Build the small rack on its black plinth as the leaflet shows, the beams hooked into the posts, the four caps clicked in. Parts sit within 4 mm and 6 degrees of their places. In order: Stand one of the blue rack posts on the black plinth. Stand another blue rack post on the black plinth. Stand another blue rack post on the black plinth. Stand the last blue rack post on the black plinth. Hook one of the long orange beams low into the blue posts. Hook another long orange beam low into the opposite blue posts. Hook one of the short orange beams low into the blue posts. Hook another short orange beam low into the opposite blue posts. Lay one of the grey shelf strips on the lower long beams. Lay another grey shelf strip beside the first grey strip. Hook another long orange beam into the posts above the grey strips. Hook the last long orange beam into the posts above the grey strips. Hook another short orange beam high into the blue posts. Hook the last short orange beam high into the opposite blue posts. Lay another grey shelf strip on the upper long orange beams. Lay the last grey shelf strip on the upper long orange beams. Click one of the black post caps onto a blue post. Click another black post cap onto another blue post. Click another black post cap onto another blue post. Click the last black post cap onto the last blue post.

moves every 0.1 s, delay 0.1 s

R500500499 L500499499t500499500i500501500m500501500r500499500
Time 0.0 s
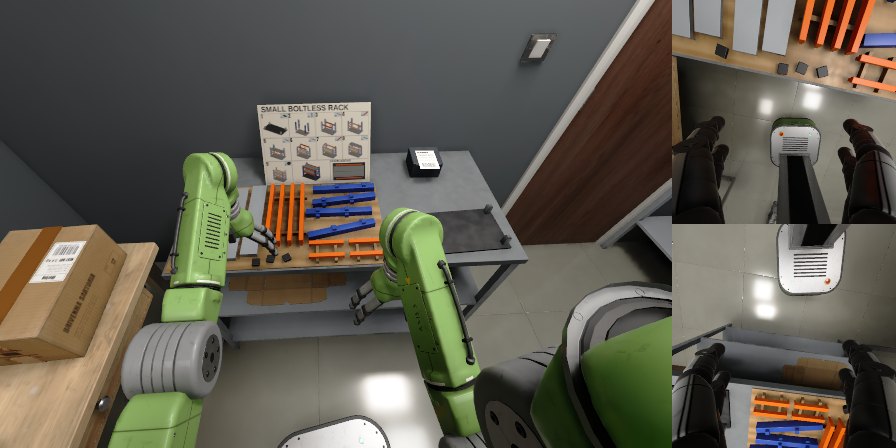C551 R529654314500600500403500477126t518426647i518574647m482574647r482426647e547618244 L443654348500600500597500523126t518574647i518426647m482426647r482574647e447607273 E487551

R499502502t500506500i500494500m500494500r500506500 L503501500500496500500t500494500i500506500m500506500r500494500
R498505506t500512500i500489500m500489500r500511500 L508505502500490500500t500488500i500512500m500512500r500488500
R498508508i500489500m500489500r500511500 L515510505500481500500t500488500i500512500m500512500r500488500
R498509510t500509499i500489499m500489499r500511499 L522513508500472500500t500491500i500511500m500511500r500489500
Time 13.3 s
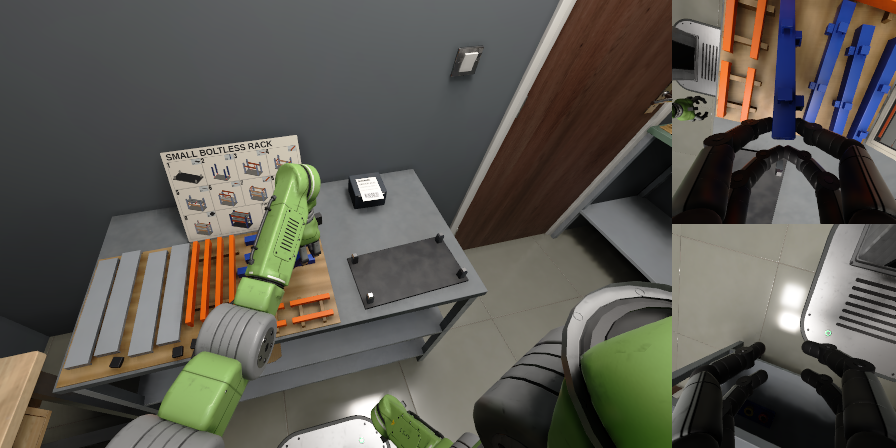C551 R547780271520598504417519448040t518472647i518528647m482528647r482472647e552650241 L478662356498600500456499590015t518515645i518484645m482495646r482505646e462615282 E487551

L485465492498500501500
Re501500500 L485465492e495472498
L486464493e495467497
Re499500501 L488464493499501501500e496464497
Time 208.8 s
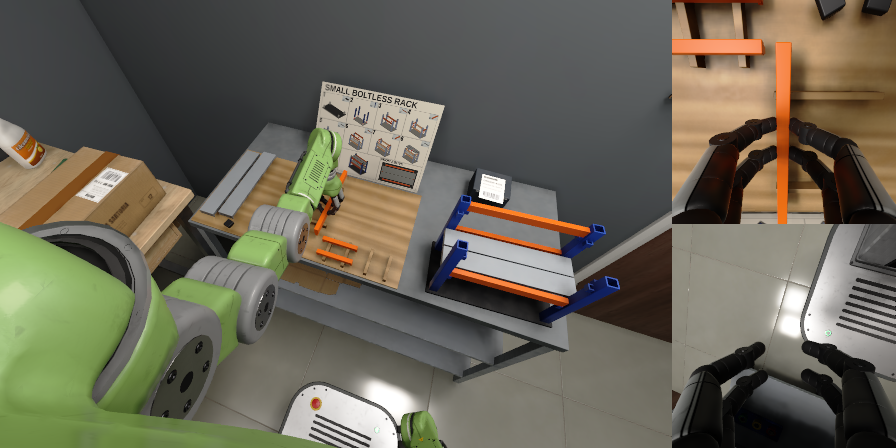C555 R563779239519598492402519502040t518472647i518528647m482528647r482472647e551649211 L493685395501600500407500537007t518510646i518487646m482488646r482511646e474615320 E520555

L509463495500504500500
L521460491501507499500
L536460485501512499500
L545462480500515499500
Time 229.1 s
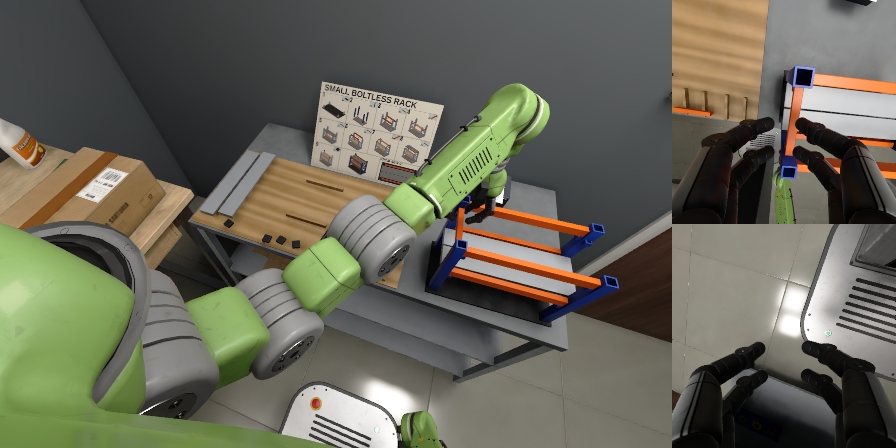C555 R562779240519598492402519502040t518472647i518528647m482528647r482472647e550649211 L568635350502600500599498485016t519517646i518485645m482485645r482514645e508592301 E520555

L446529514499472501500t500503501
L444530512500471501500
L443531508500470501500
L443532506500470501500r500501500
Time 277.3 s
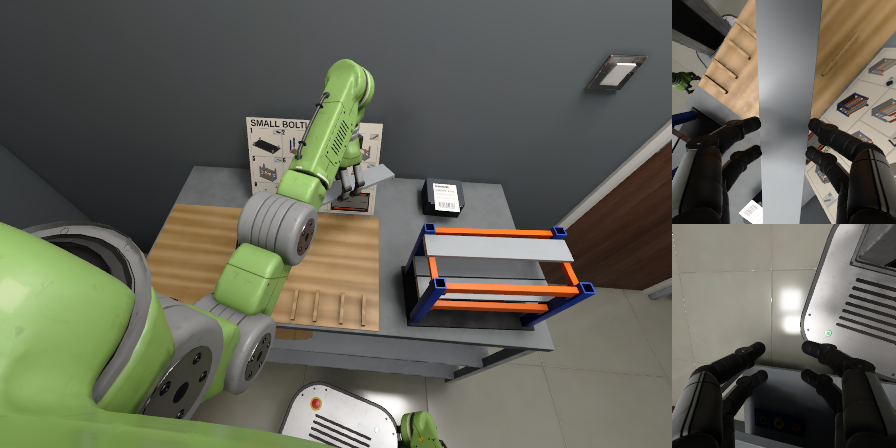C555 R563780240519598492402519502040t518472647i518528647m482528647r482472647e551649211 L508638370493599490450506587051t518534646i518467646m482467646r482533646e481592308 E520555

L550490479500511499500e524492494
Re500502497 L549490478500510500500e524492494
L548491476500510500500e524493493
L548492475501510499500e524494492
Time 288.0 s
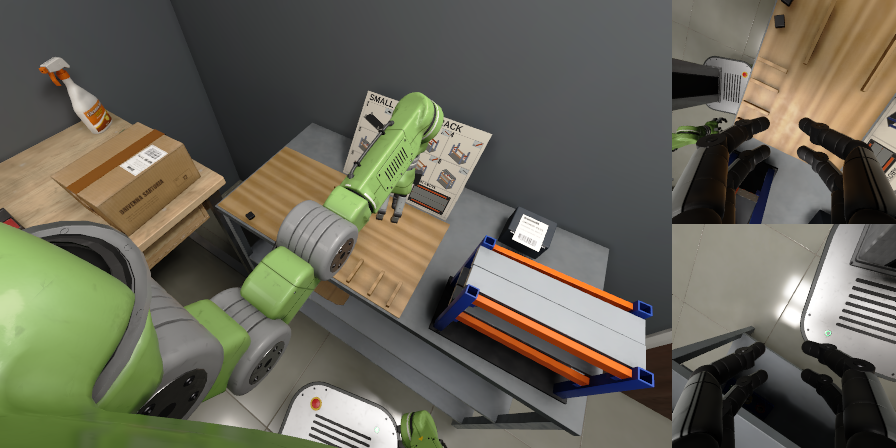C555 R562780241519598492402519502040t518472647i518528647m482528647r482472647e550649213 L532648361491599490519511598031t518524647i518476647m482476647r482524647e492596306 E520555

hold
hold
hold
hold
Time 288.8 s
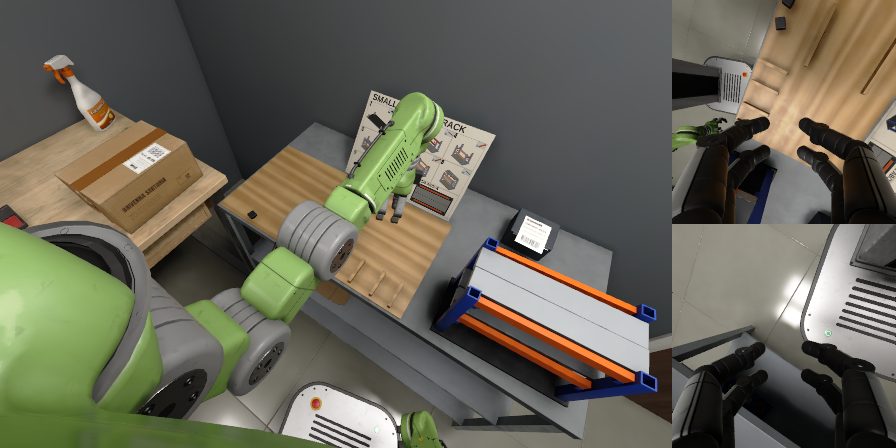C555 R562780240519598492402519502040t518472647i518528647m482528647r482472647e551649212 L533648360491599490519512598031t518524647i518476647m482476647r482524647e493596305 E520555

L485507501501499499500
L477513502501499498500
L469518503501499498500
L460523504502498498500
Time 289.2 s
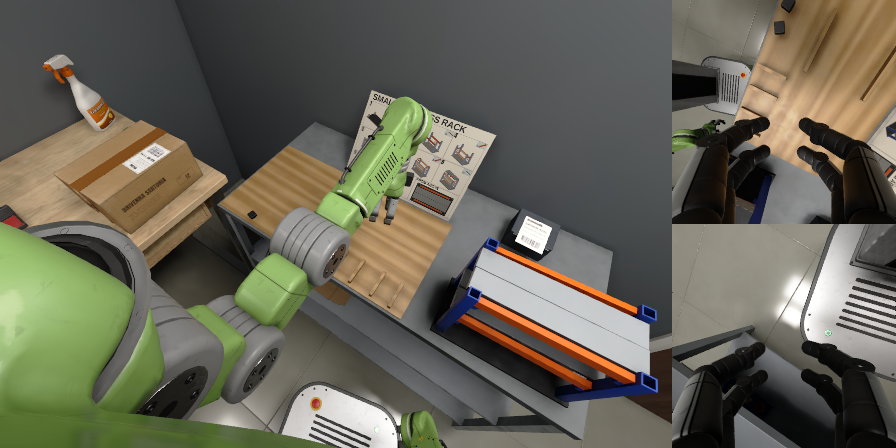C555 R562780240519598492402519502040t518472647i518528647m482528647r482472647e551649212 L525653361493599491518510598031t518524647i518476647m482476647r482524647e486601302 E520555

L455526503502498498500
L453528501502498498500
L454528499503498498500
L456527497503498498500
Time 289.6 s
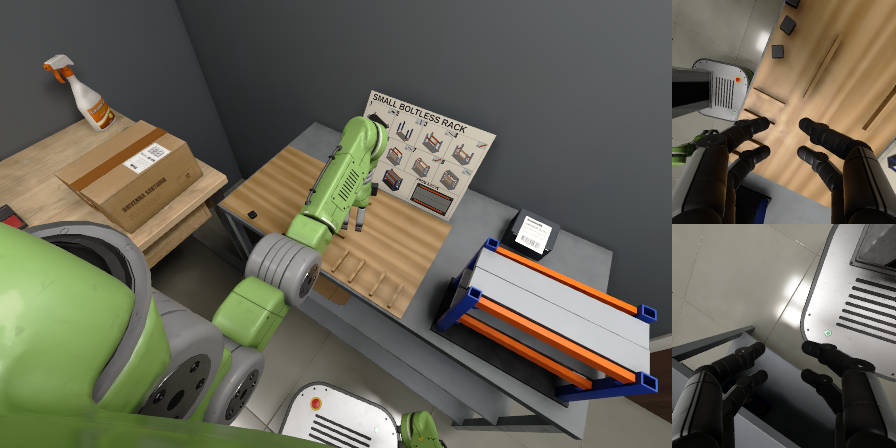C555 R563780240519598492402519502040t518472647i518528647m482528647r482472647e551649212 L507664363497600494515506599031t518524647i518476647m482476647r482524647e475612296 E520555

L458526495503498498500
L462524494502498499500
L468522494502499500500
L477520495502499500500
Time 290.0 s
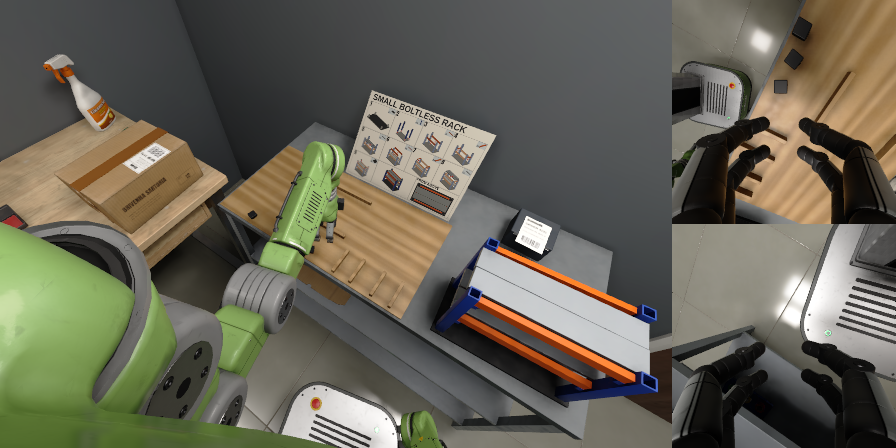C555 R563780240519598492402519502040t518472647i518528647m482528647r482472647e551649212 L489675361500600498512502599031t518524647i518476647m482476647r482524647e467620288 E520555

L485518497
L492514498
L497511498
L500506499
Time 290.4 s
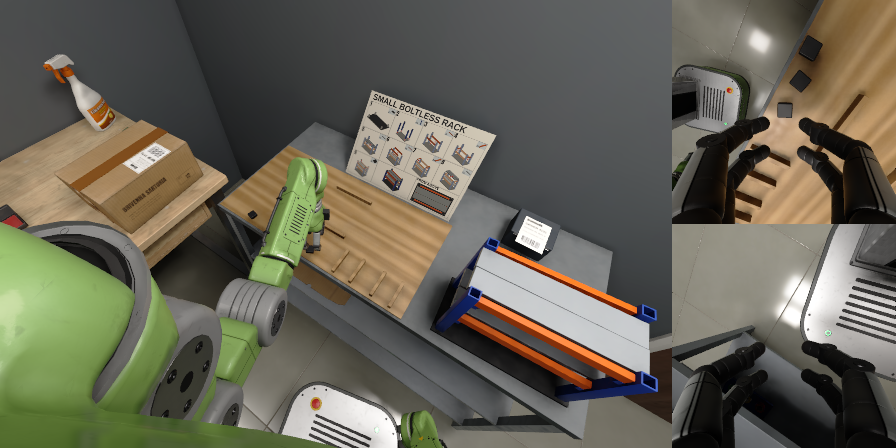C555 R563780240519598492402519502040t518472647i518528647m482528647r482472647e551649212 L483683360500600499512501599031t518524647i518476647m482476647r482524647e465623286 E520555

hold
hold
hold
hold
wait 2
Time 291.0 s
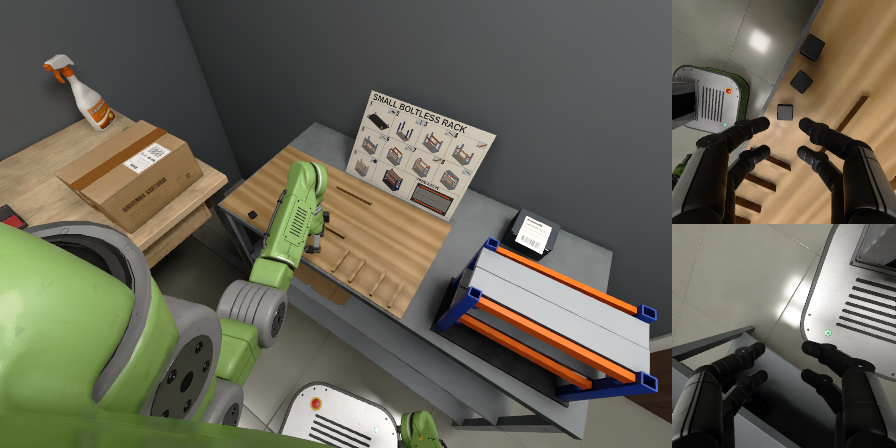C555 R563780240519598492402519502040t518472647i518528647m482528647r482472647e551649212 L484684360500600499512501599031t518524647i518476647m482476647r482524647e465624286 E520555

hold
L500499499
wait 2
L501506499501500499500
L502514499
L502518499
L502518499
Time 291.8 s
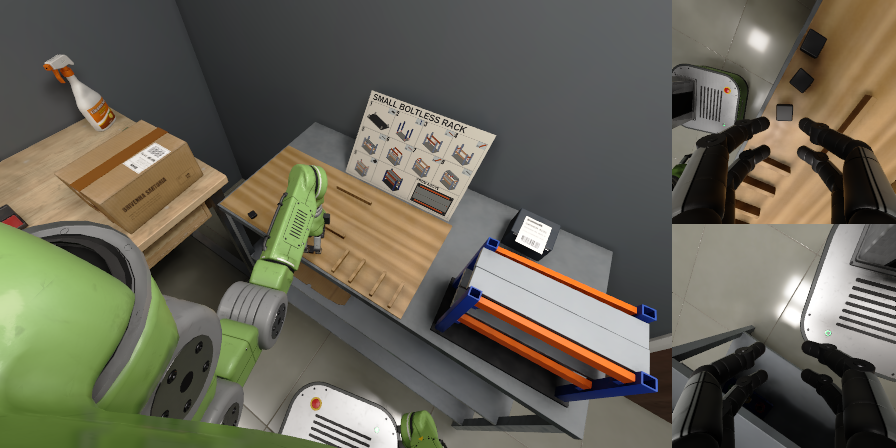C555 R563780240519598492402519502040t518472647i518528647m482528647r482472647e551649212 L484688360500600500512500599031t518524647i518476647m482476647r482524647e465626286 E520555

L501517499501500500500
L500516499
L499513499
L499509499
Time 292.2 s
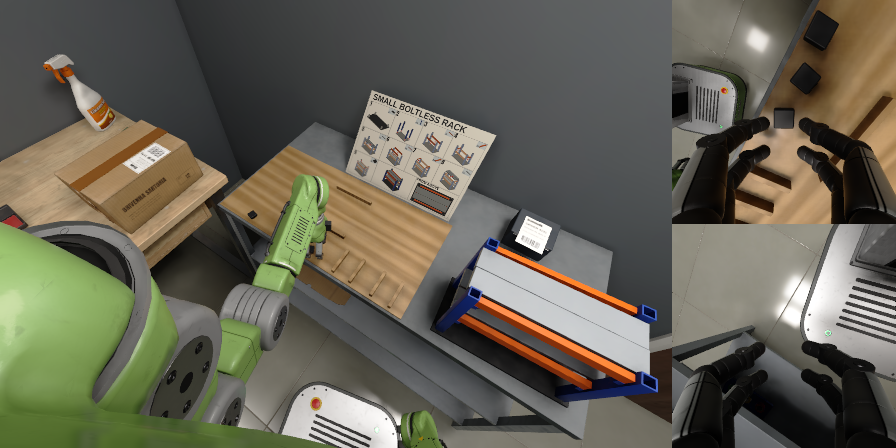C555 R563780240519598492402519502040t518472647i518528647m482528647r482472647e551649212 L485696360500600500512500599031t518524647i518476647m482476647r482524647e465628286 E520555

L500505499
hold
hold
hold
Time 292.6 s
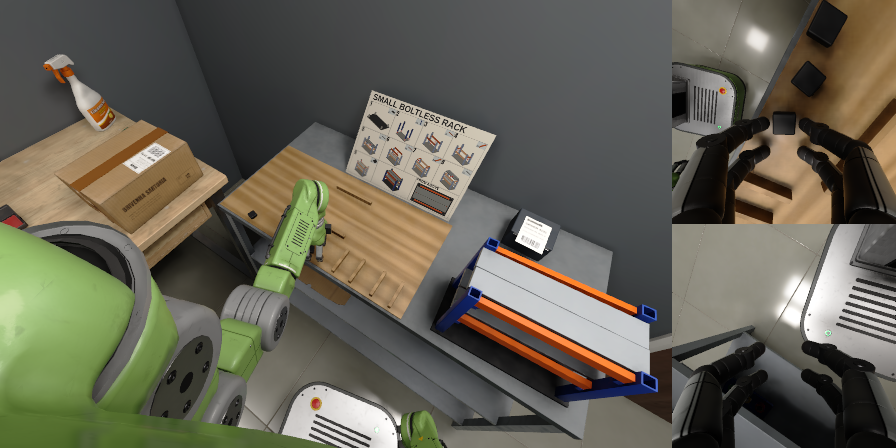C555 R563780240519598492402519502040t518472647i518528647m482528647r482472647e551649212 L485698360500600500512500599031t518524647i518476647m482476647r482524647e465629286 E520555

Lt500495500i500505500m500505500r500494500
hold
Lt500495500m500506500
Lt500495500i500505500m500506500r500494500
Lt500499500i500501500m500506500r500494500
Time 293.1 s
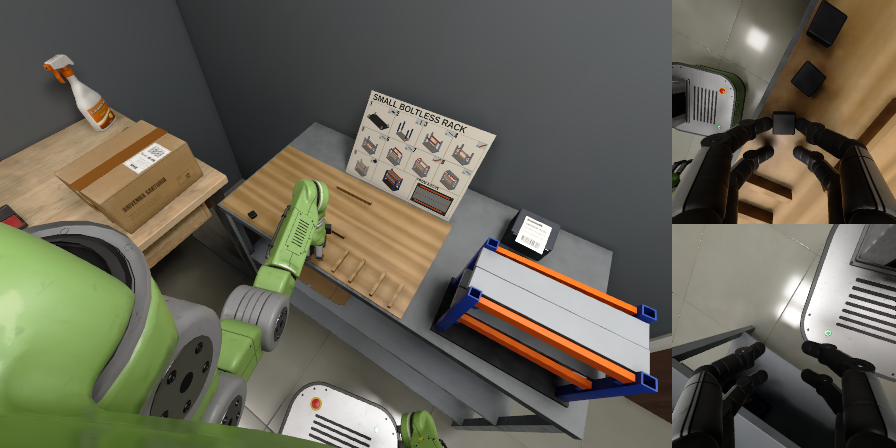C555 R563780240519598492402519502040t518472647i518528647m482528647r482472647e551649212 L485698360500600500512500599023t518519647i518480647m482482647r482518647e465629286 E520555

Lm500506500r500494500
Lm500506500r500494500
Lm500506500r500494500
Lm500506500r500494500
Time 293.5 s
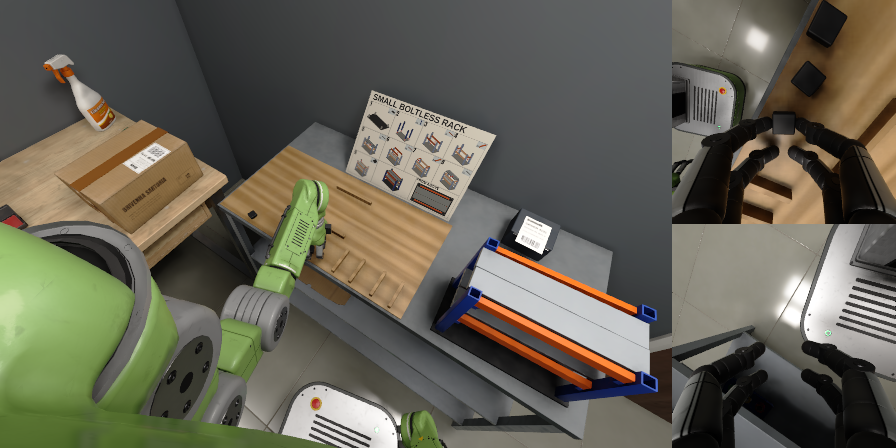C555 R563780240519598492402519502040t518472647i518528647m482528647r482472647e551649212 L485698360500600500512500599023t518519647i518480647m482489647r482511647e465629286 E520555

Lm500506500r500494500
Lt500494498i500507498m500507497r500493497
Lt500483494i500523491m500520489r500480489
Lt500474487i500536481m500532478r500468478
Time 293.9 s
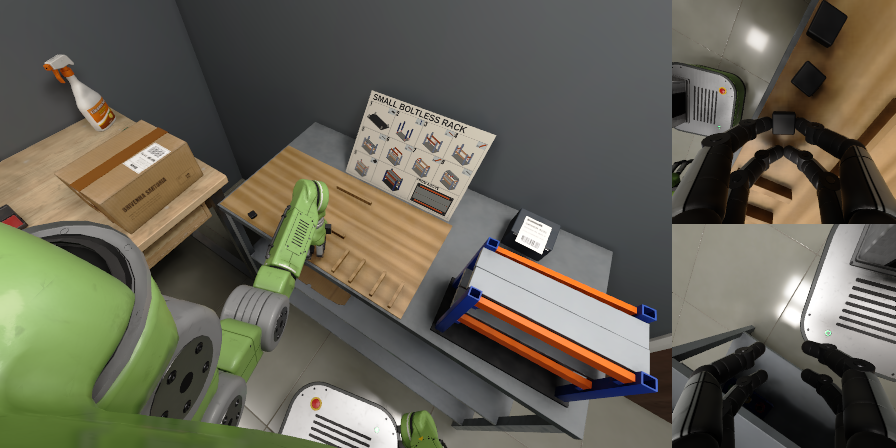C555 R563780240519598492402519502040t518472647i518528647m482528647r482472647e551649212 L485698360500600500512500599020t518517647i518481647m482494646r482506646e465629286 E520555

Lt500472485i500539477m500534474r500466474
L499496499t500472485i500540477m500535475r500465475
L499491499m500534476r500466476
L500484499t500473486
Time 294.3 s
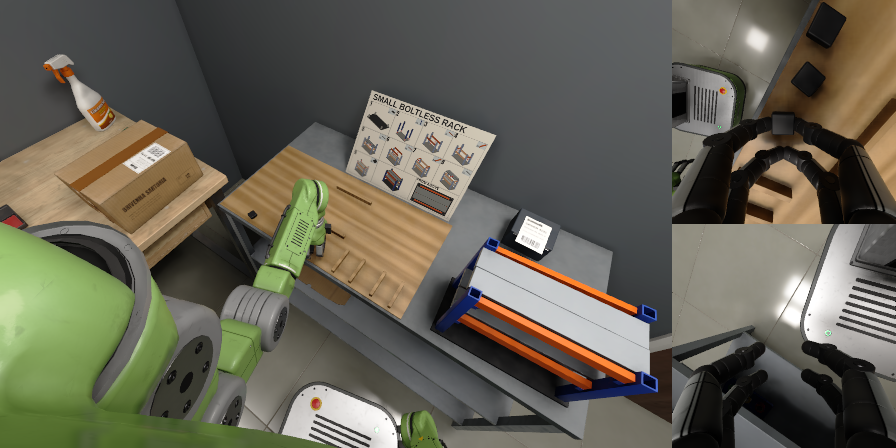C555 R563780240519598492402519502040t518472647i518528647m482528647r482472647e551649212 L485696360500600500512500599018t518516646i518481646m482495645r482505645e465628285 E520555

L500479499
L502473499
L506467501
L517465503500502500500e507483508
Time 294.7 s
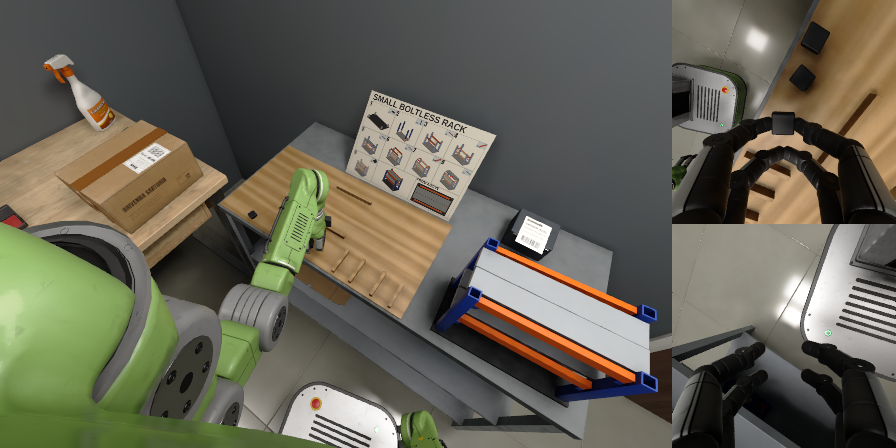C555 R563780240519598492402519502040t518472647i518528647m482528647r482472647e551649212 L486685361500600501512499599018t518516646i518481646m482495645r482505645e466625286 E520555

Re500500500 L532467504500505500500
L545470505500506500500
R500500499 L552471504499506500500
L554471501499506500500
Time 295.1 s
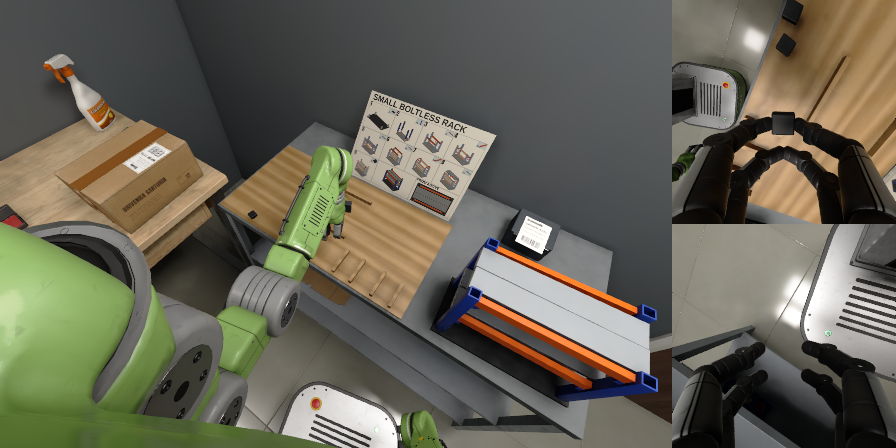C555 R563780240519598492402519502040t518472647i518528647m482528647r482472647e551649212 L504671363500600501520499598018t518516646i518481646m482495645r482505645e473617292 E520555

L554472498500506500500
L554473495501506499500
L554473492500507499500
L553473489500506499500
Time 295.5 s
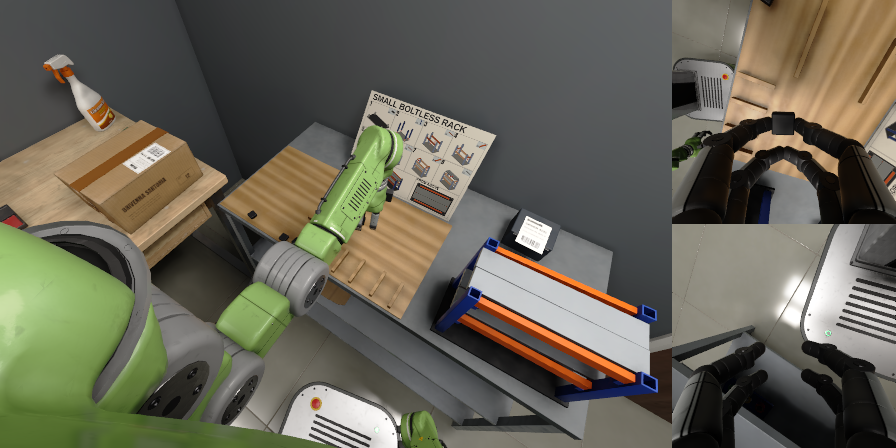C555 R563780240519598492402519502040t518472647i518528647m482528647r482472647e551649212 L528660361500600500529500596018t518516646i518481646m482495645r482505645e485609298 E520555

L553473487500506499500
L552474484500506499500
L552474481500506499500
L551474478500506499500e530476499
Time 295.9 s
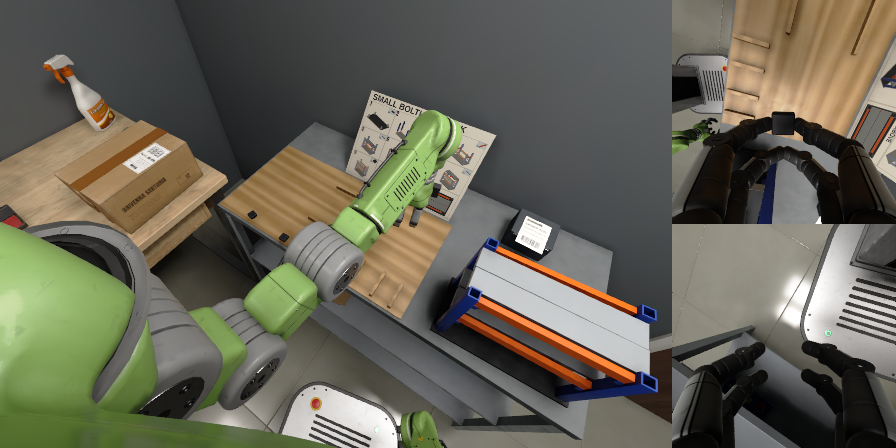C555 R563780240519598492402519502040t518472647i518528647m482528647r482472647e551649212 L551648355500600500538500593018t518516646i518481646m482495645r482505645e498600300 E520555

L550475476500506499500e530476497
L548475474500505499500e530477496
L547475472500505499500e530477494
L544476472501505499500e528478493
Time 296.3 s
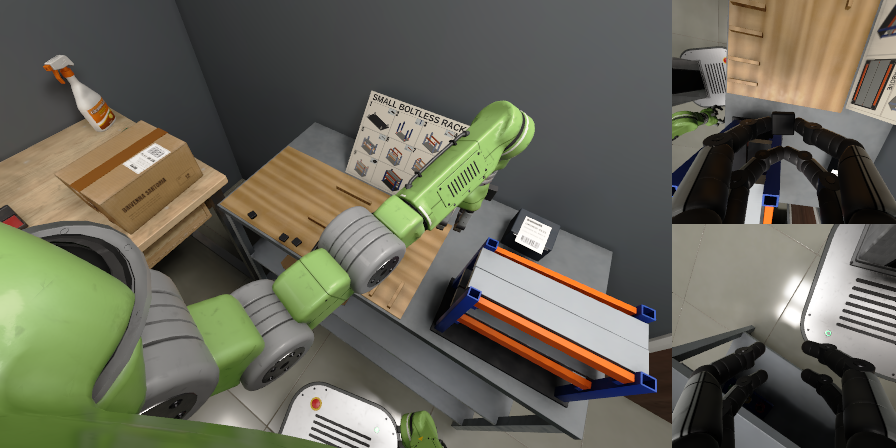C555 R562780240519598492402519502040t518472647i518528647m482528647r482472647e551649212 L573638344500600500545500589018t518516646i518481646m482495645r482505645e512589298 E520555

L539479472501505499500e526480492
L533482474500505499500e522481492
L527485477500504499500
L519493483500502499500
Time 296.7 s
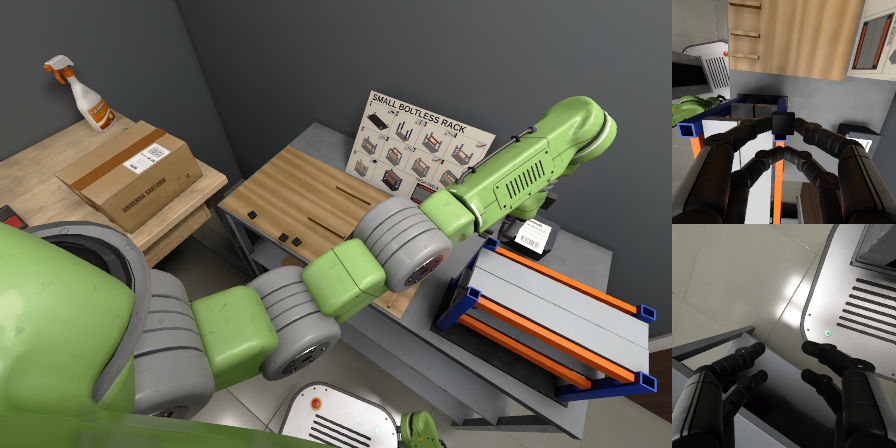C555 R562780240519598492402519502040t518472647i518528647m482528647r482472647e550649212 L588630333500600501551499586018t518516646i518481646m482495645r482505645e522581294 E520555

L512505489500501499500
L506512493
L501513497
L499508500
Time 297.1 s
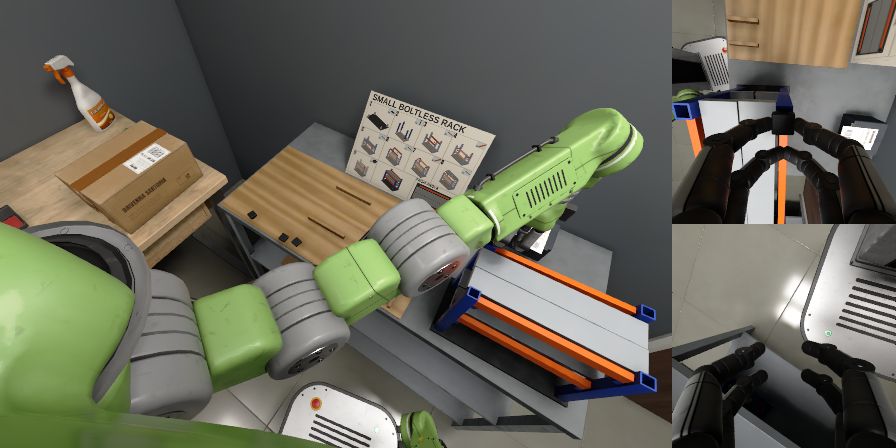C555 R562780240519598492402519502040t518472647i518528647m482528647r482472647e550649212 L593634329500600501552499585018t518516646i518481646m482495645r482505645e525582293 E520555

L498504500
hold
L498499499
hold
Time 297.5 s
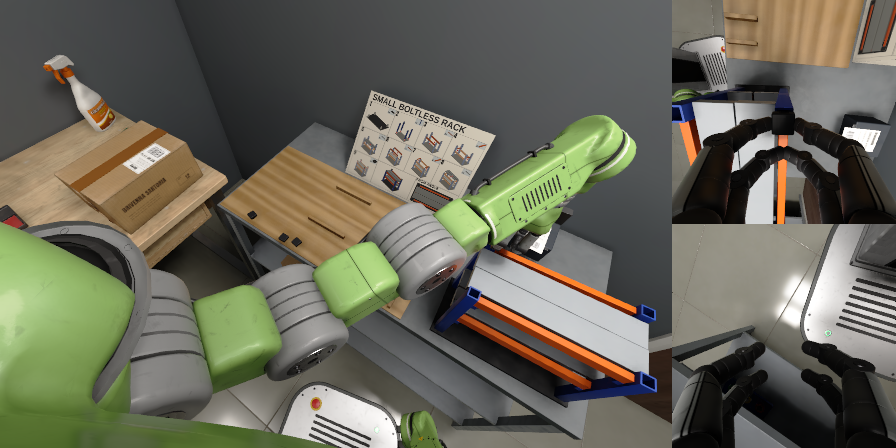C555 R562780240519598492402519502040t518472647i518528647m482528647r482472647e550649212 L593635330501600501552499585018t518516646i518481646m482495645r482505645e524583293 E520555

hold
hold
L497499499
hold
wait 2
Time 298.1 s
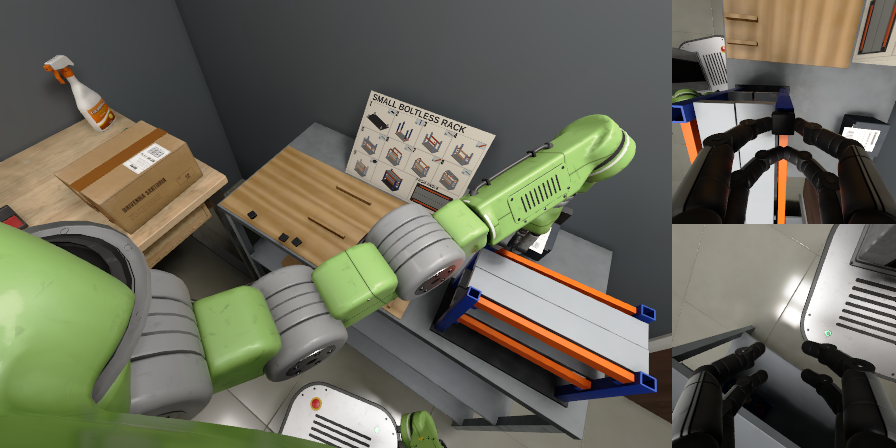C555 R562780240519598492402519502040t518472647i518528647m482528647r482472647e550649212 L592635330501600501552499585018t518516646i518481646m482495645r482505645e524584293 E520555

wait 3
L499502500499501499500
L499504501498501498500
L499505501
L499505500
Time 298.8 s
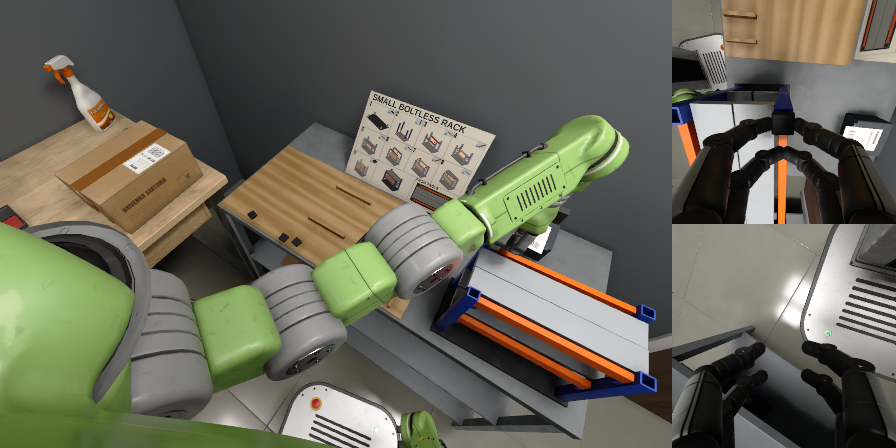C555 R562780240519598492402519502040t518472647i518528647m482528647r482472647e550649212 L592637330502600499553500585018t518516646i518481646m482495645r482505645e524585294 E520555

L499505499
L498505499
L498505499
L498506500
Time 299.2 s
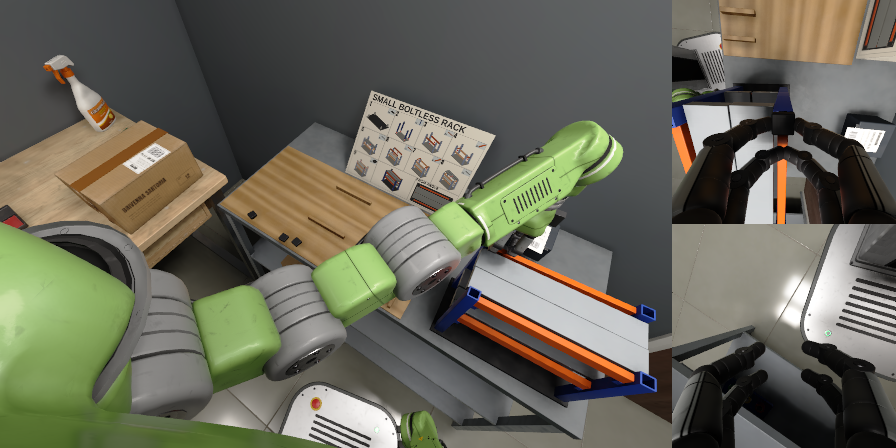C555 R562780240519598492402519502040t518472647i518528647m482528647r482472647e550649212 L593639330502600499553500585018t518516646i518481646m482495645r482505645e524586294 E520555

L498506500
L498508500
L498510499499500500500
L498512499
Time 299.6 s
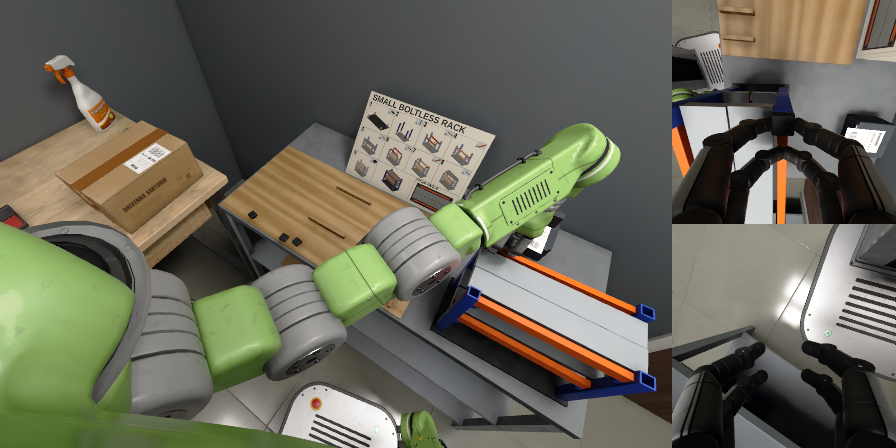C555 R563780240519598492402519502040t518472647i518528647m482528647r482472647e551649213 L593640331503600499553499585018t518515646i518482646m482495645r482505645e524586295 E520555

hold
hold
L498508500
L498505500
L498502500
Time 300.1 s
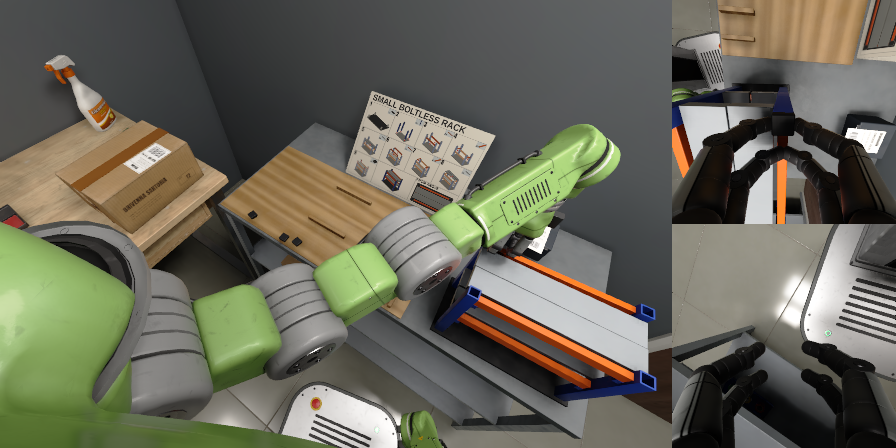C555 R563780240519598492402519502040t518472647i518528647m482528647r482472647e551649213 L593640331502600499553500585018t518516646i518482646m482495645r482505645e525586295 E520555

L498499500
L498497500
L498495499
L498495499
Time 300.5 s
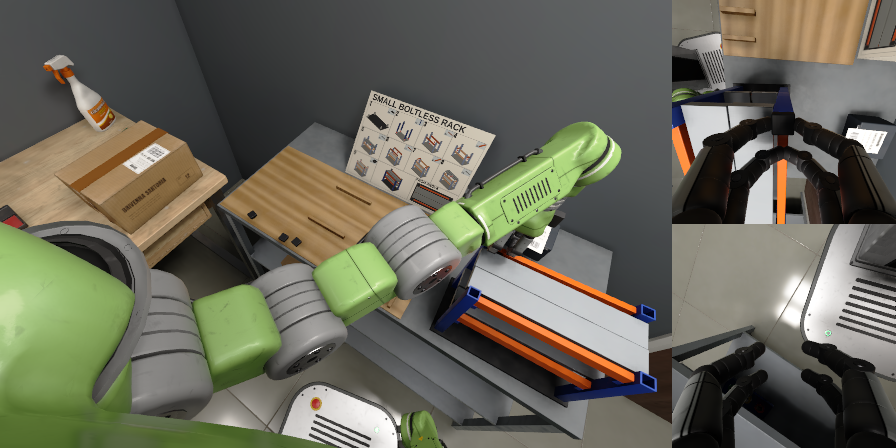C555 R562780240519598492402519502040t518472647i518528647m482528647r482472647e550649212 L592639330502600498553501585018t518516646i518482646m482495645r482505645e524586294 E520555

L498495499
hold
hold
hold
L498498499
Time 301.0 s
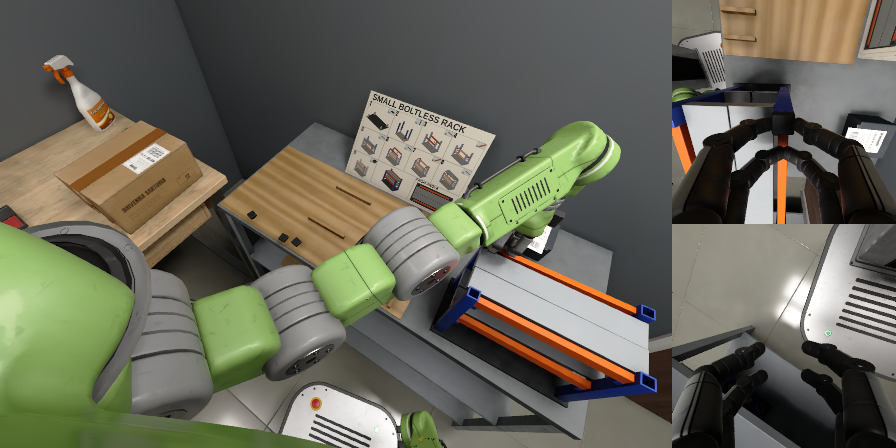C555 R562780240519598492402519502040t518472647i518528647m482528647r482472647e550649212 L592639330503600498553500585018t518516646i518481646m482495645r482505645e523586294 E520555

L498500499t500479490i500531485m500527483r500473483
Lt500493497i500511496m500510495r500490495
L498499499t500501500i500499500m500499500r500501500
Lt500501500i500499500m500499500r500501500
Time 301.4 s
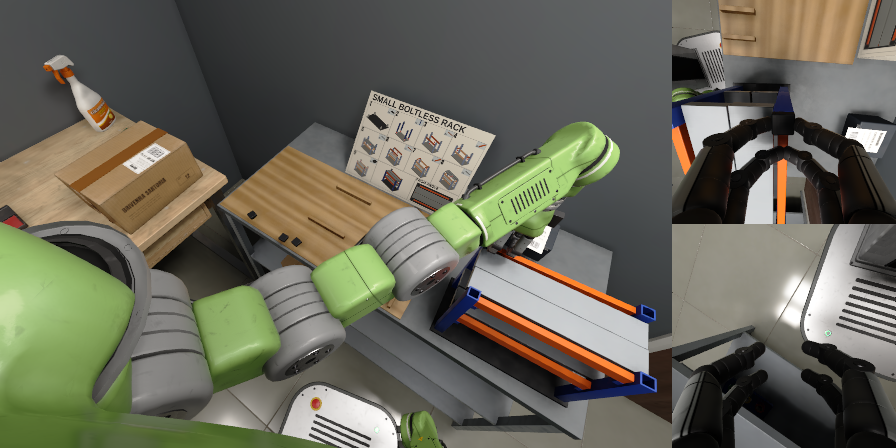C555 R562780240519598492402519502040t518472647i518528647m482528647r482472647e550649212 L592639330503600498553500585020t518517646i518481647m482495645r482505645e523586294 E520555

Lt500501500i500499500m500499500r500501500
Lt500502500i500499500m500499500r500501500
Lt500505500i500495500m500493500r500507500
Lt500509500i500491500m500485501r500516501
Lt500507500i500493500m500485501
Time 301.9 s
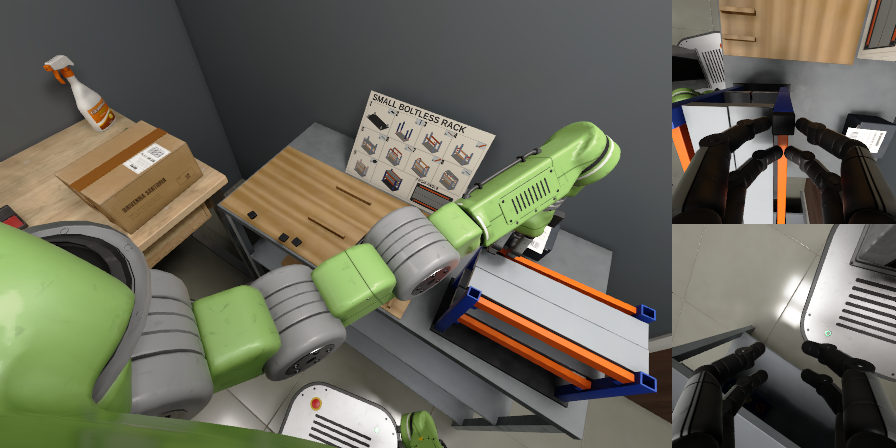C555 R562780240519598492402519502040t518472647i518528647m482528647r482472647e550649212 L592639330503600498553500585031t518523647i518475647m482487646r482513646e524586294 E520555

Lt500502500i500498500m500488501r500511501
L499498499i500502500r500505500
L499492499t500498500i500504500
L497485500
